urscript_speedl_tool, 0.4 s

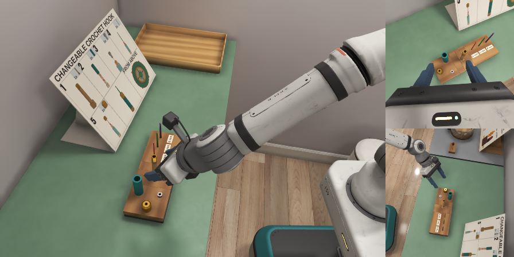R -46 595 436, -52 76 39, 56 -4 83, 70. Camera 1590, 4 73 68, 100 -5 0

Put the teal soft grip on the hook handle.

speedl(in_tool([-0.032, -0.027, 0.140, 0.22, -0.27, -0.20]), a=5)
rq_move(93)
